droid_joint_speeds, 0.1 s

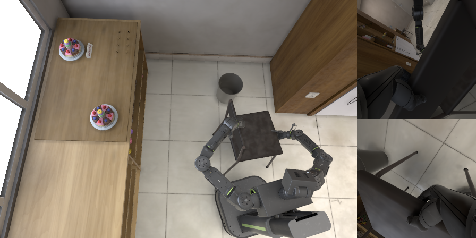R joints 22 54 -52 61 139 -47 72, 497 -325 479, 50 87 0, 1 -1 -100, 28, tips 14 21 104, 15 62 106, 2 62 106, -11 61 102, -22 72 92. L joints 85 35 -77 94 100 -62 -50, 547 35 792, 30 -5 -95, 16 99 0, 14, tips 15 -24 104, 18 -51 106, 4 -50 105, -10 -49 102, -23 -47 92. Torso joints 475. Base. Camera 145 605 2434, 32 -11 -94, -27 -96 2

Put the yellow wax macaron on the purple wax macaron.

[-0.05, -0.04, 0.12, -0.02, -0.11, -0.04, 0.05, 0.83, 0.000, 0.000, 0.000, 0.000, 0.000, 0.000, 0.000, 0.000, 0.000, 0.000, 0.000, 0.000, 0.000, 0.000, 0.000, -0.09, -0.01, 0.12, 0.00, -0.06, -0.08, 0.00, 1.00, 0.000, 0.000, 0.000, 0.000, 0.000, 0.000, 0.000, 0.000, 0.000, 0.000, 0.000, 0.000, 0.000, 0.000, 0.000, 0.007, 0.000, 0.000, 0.00]
